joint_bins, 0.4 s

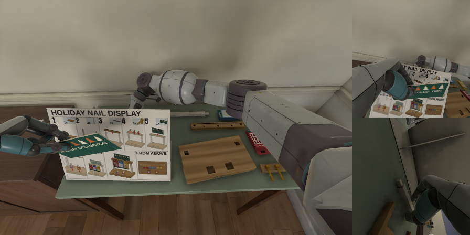R joints 86 26 -80 65 130 -74 -152, 733 40 801, 18 70 -69, -94 33 9, 17, tips 21 31 153, 23 84 155, 9 54 93. L joints 39 79 -23 137 83 -36 54, 511 165 1061, -14 -72 -68, -98 18 1, 0, tips 22 -51 153, 25 -69 154, 9 -56 79. Torso joints 473. Base. Camera 191 -30 1430, 60 -25 -76, -38 -92 0

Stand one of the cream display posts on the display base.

128 128 128 128 128 128 128 15 128 132 128 129 124 128 128 128 128 128 128 128 128 128 128 128 0 128 128 128 128 128 128 128 128 128 128 128 128 128
